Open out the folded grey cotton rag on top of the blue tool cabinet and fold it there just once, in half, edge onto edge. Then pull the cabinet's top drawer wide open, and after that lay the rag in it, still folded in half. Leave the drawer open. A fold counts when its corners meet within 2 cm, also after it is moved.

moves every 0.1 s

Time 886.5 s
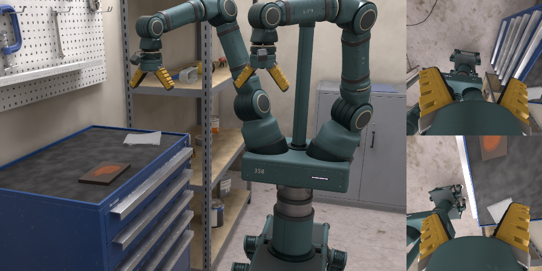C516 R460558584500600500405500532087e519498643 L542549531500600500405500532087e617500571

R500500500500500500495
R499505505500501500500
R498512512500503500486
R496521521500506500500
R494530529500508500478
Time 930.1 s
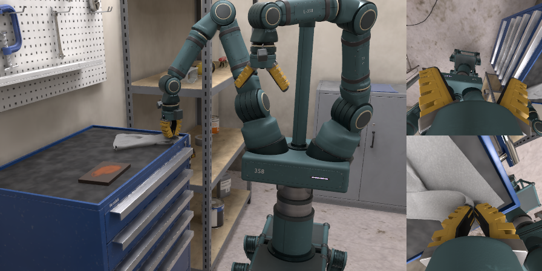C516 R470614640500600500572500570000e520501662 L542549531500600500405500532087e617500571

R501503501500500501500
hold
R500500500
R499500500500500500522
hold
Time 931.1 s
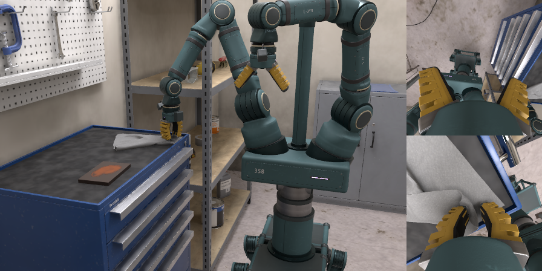C516 R470615640500600500572500570024e520501662 L542549531500600500405500532087e617500571

R501493500
R500484499
R490479493500492500500
R477479485500482500500
R466487477500473499500
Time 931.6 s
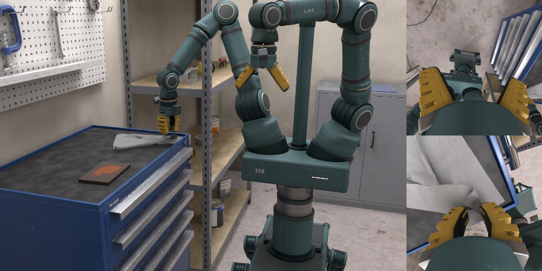C516 R468609638499600500566500575024e522502666 L543549531500600500405500532087e617500571

R460494474500468499500e469501470
R465498477500471500500e473500464
R473499482500477500500e481498460
R479499486500482500500e489495444
R479498487500483501500e494496434
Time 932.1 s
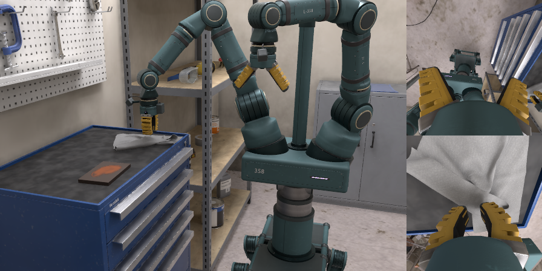C516 R451606627501600500525500597024e511501645 L542549531500600500405500532087e617500571

R474498484500479501500e490503434
R465498478500471501500
R459500474500467500500
R460500474500467500500
R466500477500471500500
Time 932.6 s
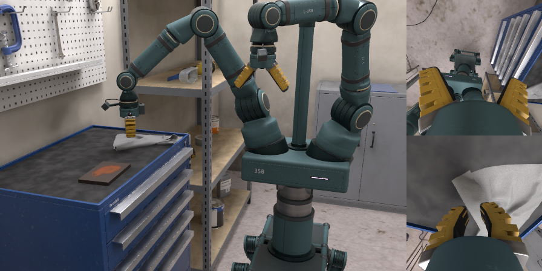C516 R434605616500600501478499598024e501507618 L542549531500600500405500532087e617500571

R475499483499478500500
R484499490499486500500
R494499496
hold
hold
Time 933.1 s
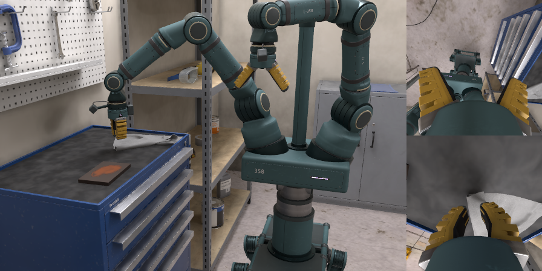C516 R425605610500600500452500588024e496511614 L542549531500600500405500532087e617500571

hold
R500508500
R501516499500500500503
R501520498
R501520499
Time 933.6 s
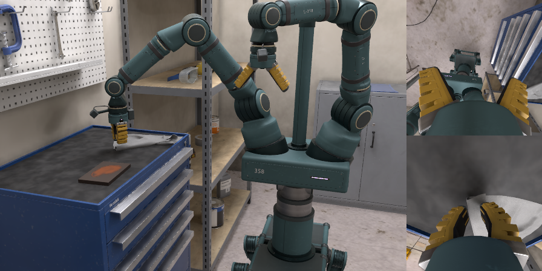C516 R425609610500600500452500588024e494513613 L542549531500600500405500532087e617500571

R501517499
R501513500
R500507500
hold
hold
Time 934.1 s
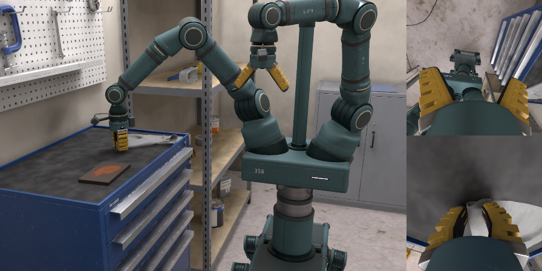C516 R426616610500600500452500588028e492515611 L542549531500600500405500532087e617500571

R500499500500500500482
hold
R500500500
hold
hold
R500500500500500500497
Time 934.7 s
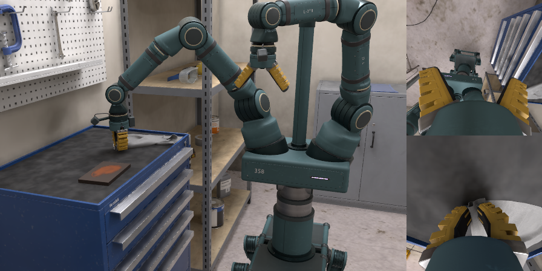C516 R426616610500600500452500588011e492515611 L542549531500600500405500532087e617500571

R500500500500500500494
R500500500500500500495
R500501500
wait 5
R500500500500500500505
hold
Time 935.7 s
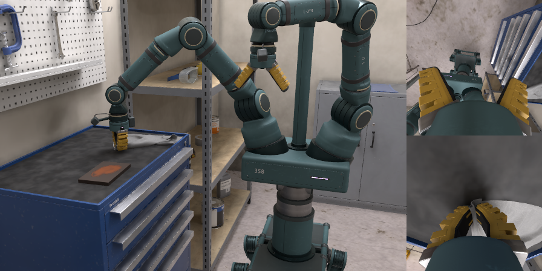C516 R426616610500600500452500588004e492515611 L542549531500600500405500532087e617500571

R500500500500500500495
hold
hold
hold
hold
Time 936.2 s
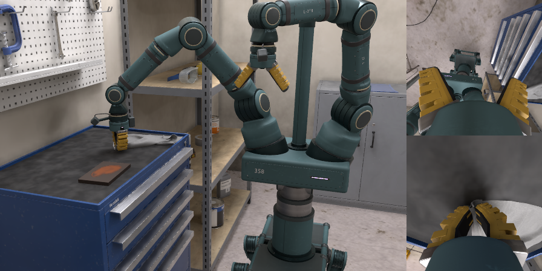C516 R426616610500600500452500588002e492515611 L542549531500600500405500532087e617500571

hold
hold
hold
hold
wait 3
R501490503502503501500
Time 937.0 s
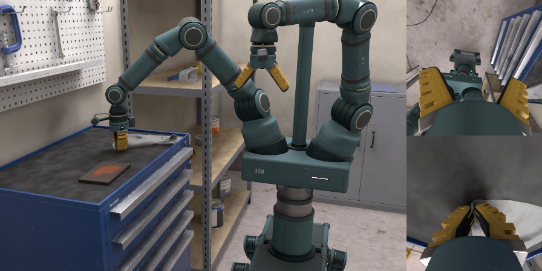C516 R426616610500600500452500588001e492515611 L542549531500600500405500532087e617500571

R502479507504506502500
R502470517506509502500
R500469528507510502500
R495476538507511502500e507493506
R492485544507511502500
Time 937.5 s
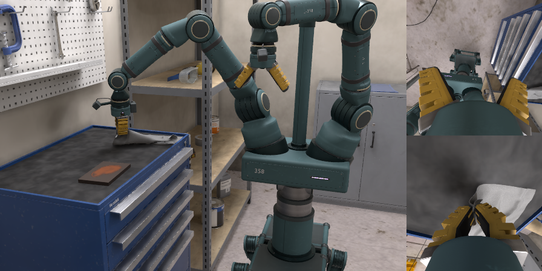C516 R425603621497599510467489594001e498510615 L542549531500600500405500532087e617500571

R490499545508511502500
R488510544508511502500
R487522537507511502500
R488529529507511502500
R491529518506509502500
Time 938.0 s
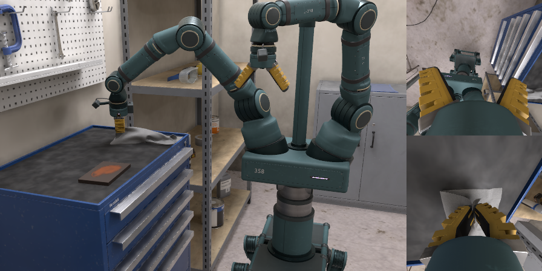C516 R419609641498597524486476596001e490517611 L542549531500600500405500532087e617500571

R494523509504506501500
R497513503502503501500
R499504500501501501500
hold
hold
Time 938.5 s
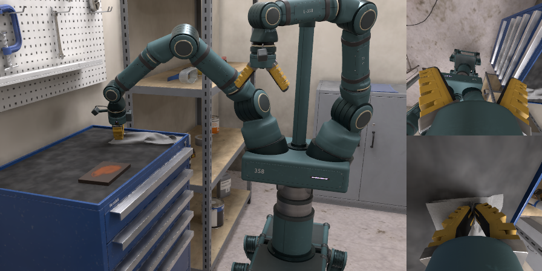C516 R418616644498596528492472596001e486522608 L542549531500600500405500532087e617500571

R499497499507502500500
R499495497514505500500
R498493494518506500500
R498492495520506500500
R498491495522507500500
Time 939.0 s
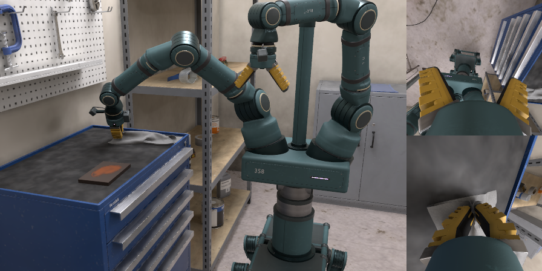C516 R417613642500589546498454589001e487529595 L542549531500600500405500532087e617500571

R498491495522507500500
R498492495519506500500e500533467
R498494497516505499500
R499497498509503500500
R500499500504501500500
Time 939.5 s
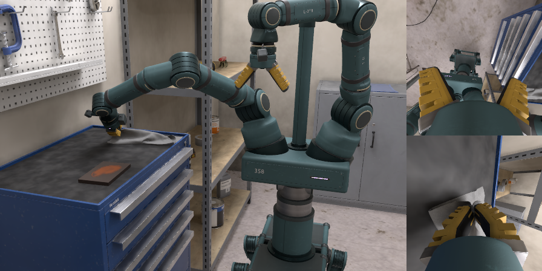C516 R416609640507568573507427568001e487543580 L542549531500600500405500532087e617501571

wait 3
R500500500
hold
R500501500
R500507501
R500513503499500500500
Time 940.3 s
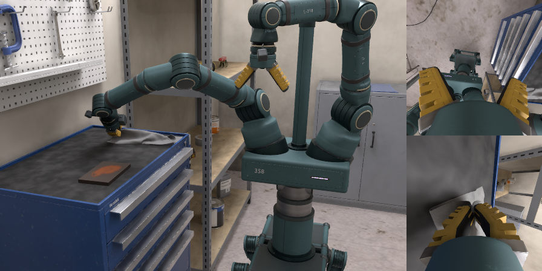C516 R416610640507568573507426567001e487544580 L542549531500600500405500532087e617500571

R500514505493500501500
R500512506487500501500
R500507506481500502500
R500504505478500502500
R500504505478500502500
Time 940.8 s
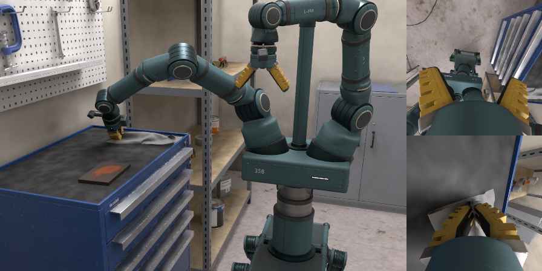C516 R416615643505584555508445583000e484535591 L542549531500600500405500532087e617500571

R500503504480500502500
R500502503487500501500
hold
hold
hold
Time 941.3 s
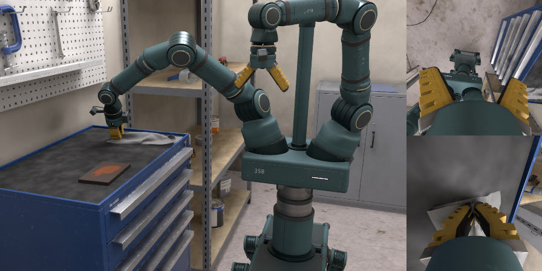C516 R416615644504593537509462592001e484528601 L542549531500600500405500532087e617501571

R500499500500501500512
R500498500500501500522
R500497500
R500495500
R500490500
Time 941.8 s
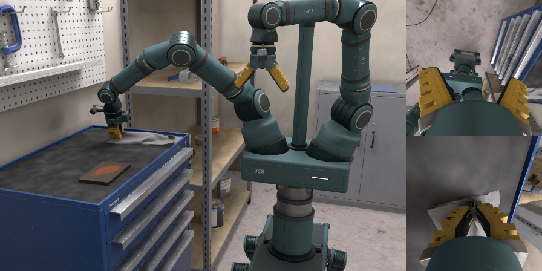C516 R417614644504593537510462592015e484527601 L542549531500600500405500532087e617501571

R500485499499500500505
R500480494493499501500
R501480488486499501492
R502487484480500502500
R502495483478501502490
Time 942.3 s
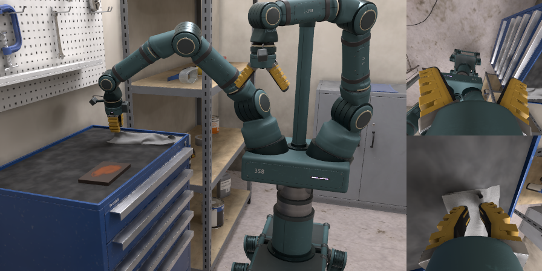C516 R417606641502597525509475596020e488519610 L542549531500600500405500532087e617500571

R501499485481500502500
R501500489487500501500
R500500494493500500500
hold
hold
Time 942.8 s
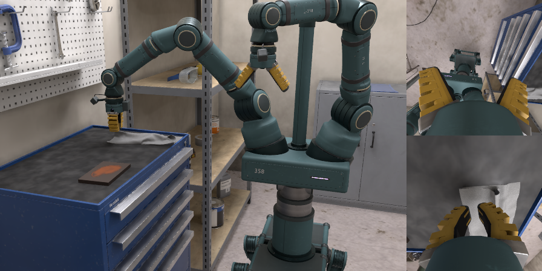C516 R417605635500600500510500599016e489516617 L542549531500600500405500532087e617501571

hold
R501500510
R502501521500501500497
R503501535500502500500
R504502543500502500500e495502512
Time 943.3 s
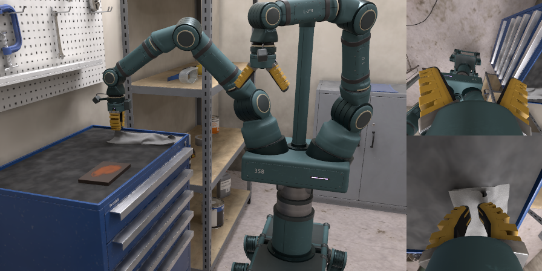C516 R418606643500600500511500599016e488516620 L542549531500600500405500532087e617500571

R504507544500502501500
R504513539500502500500
R503517525
R501518512
R500512503
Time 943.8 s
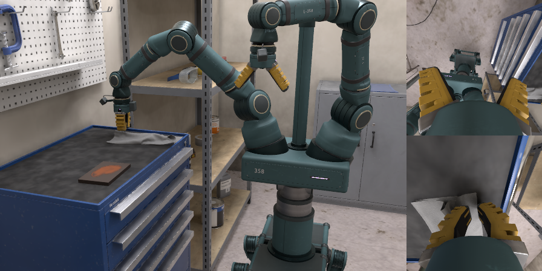C516 R419612659500600500514500599014e483520625 L542549531500600500405500532087e617500571

hold
hold
R501500500
R501499500
R505493498
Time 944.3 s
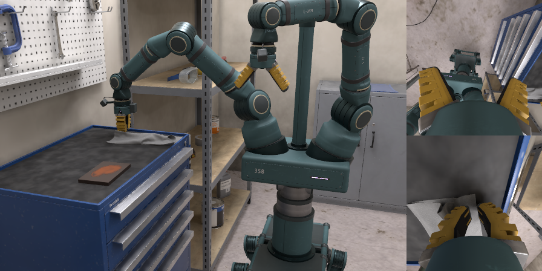C516 R420613659500600500514500599014e483520625 L542549531500600500405500532087e617500571

R510486496
R519479493500502501500
R527479490500504500500
R536486487500508500500
R542495484500512500500
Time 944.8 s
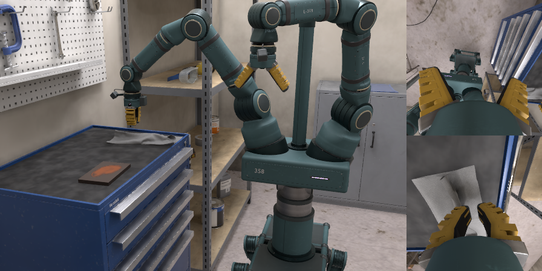C516 R431605655499600500520500598014e496509628 L542549531500600500405500532087e617500571

R543500484500513499500
R540501485500513499500e537482550
R539502484500513499503e537489568
R543502483500514500500e537495565
R545499484501515500500
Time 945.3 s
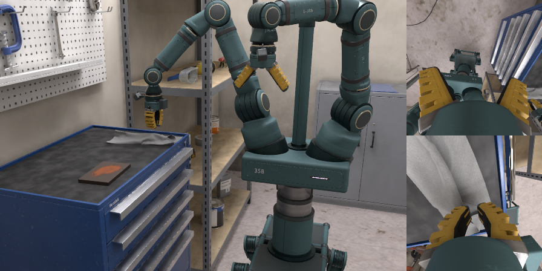C516 R455605646500600500545500590016e516501654 L542549531500600500405500532087e617501571

R544499482500514500500
R538500484500512500500
R527501490500509499500
R517501494500506499500
R507501497500503499500
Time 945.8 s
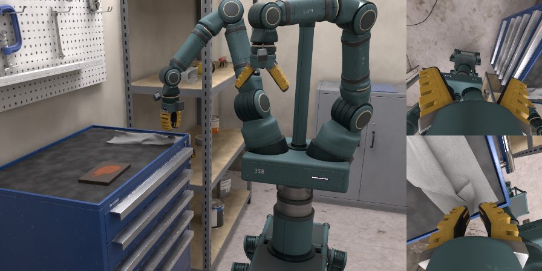C516 R471605639500600500559500581019e528500664 L542549531500600500405500532087e617501571

hold
R500500500
hold
R497501502
R492504505
R486508508500500500497
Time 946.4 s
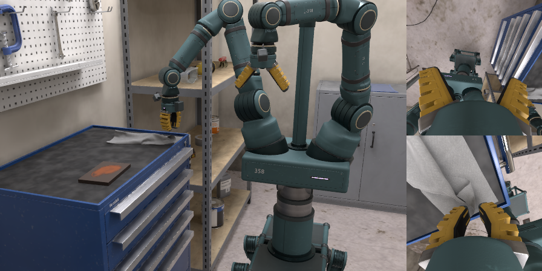C516 R469606640500600500559500581019e527500662 L542549531500600500405500532087e617501571

R482511511
R483513511
R489516507
R495517503
R499514501
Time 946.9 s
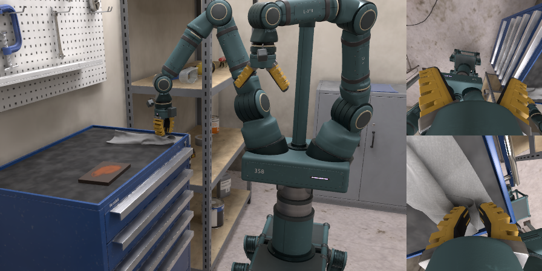C516 R463614644500600500559499581018e516500653 L542549531500600500405500532087e617501571

R500509500500500501492
R500505500
hold
hold
R500500500500500500488
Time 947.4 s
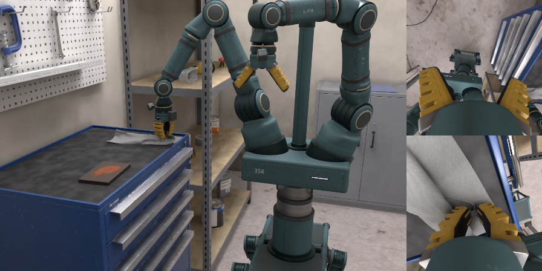C516 R463616644500600500559500581012e514500650 L542549531500600500405500532087e617501571

hold
R500501500
hold
hold
hold
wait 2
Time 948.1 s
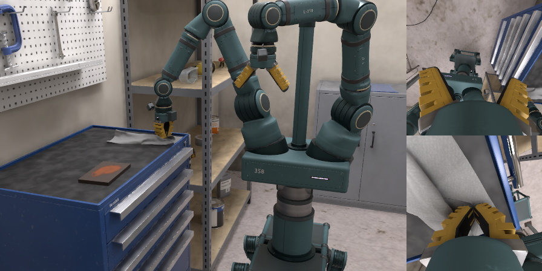C516 R463616644500600500559500581000e514500650 L542549531500600500405500532087e617501571

R504499502500508500500
R508499503500515500500
R511499504500519500500
R511499504500520500500
R510499504500521500500
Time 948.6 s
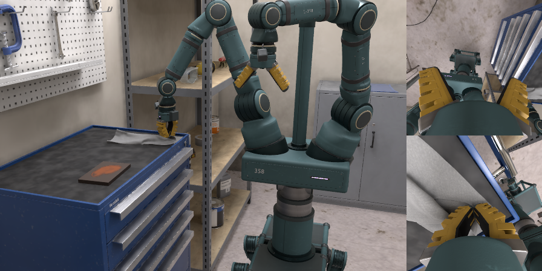C516 R467616646500600501577500563000e517500653 L542549531500600500405500532087e617501571

R510499504500521500500
R511499504500519500500
R509499504500517500500
R505500502500510500500
hold
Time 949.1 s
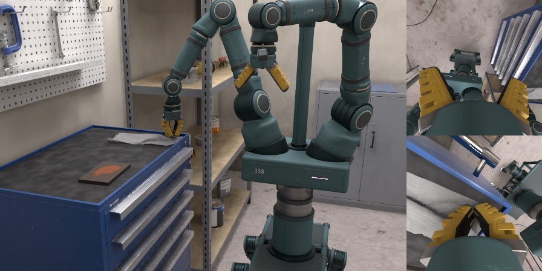C516 R471616648500600500593500537000e521499655 L542549531500600500405500532087e617501571

hold
hold
R500500500500500500518
hold
R500500500
hold
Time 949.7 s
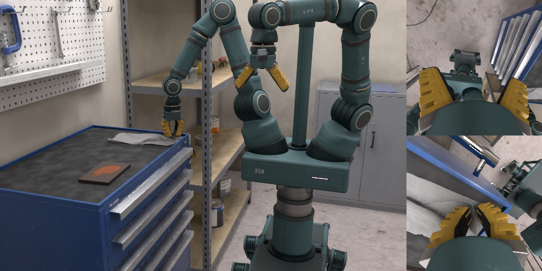C516 R471616648500600501593500537010e521499655 L542549531500600500405500532087e617501571

hold
hold
R500498500
R500491500
R498483501500499500500
